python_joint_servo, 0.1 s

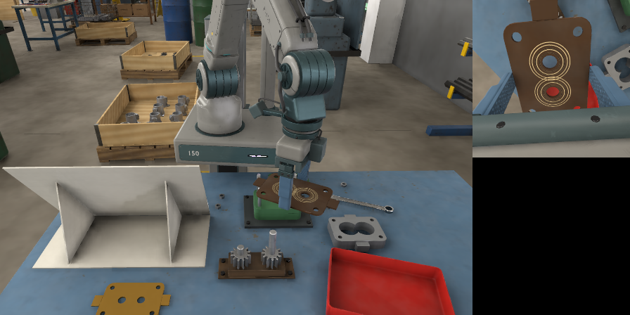R joints -26 26 0 101 0 54 138, 511 217 260, 0 -1 -100, -93 38 0, 92. Torso joints 605. Base. Camera 1039 165 635, -86 -10 -51, -11 99 -1
arm.servo_j([-0.458, 0.447, -0.008, 1.762, -0.003, 0.940, 2.409])
arm.gripper.move(0.092)
torso.move(0.605)
base.move(0.000, 0.000, 0.000)

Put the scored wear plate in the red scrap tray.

arm.servo_j([-0.523, 0.545, 0.010, 1.659, -0.009, 0.936, 2.442])
arm.gripper.move(0.082)
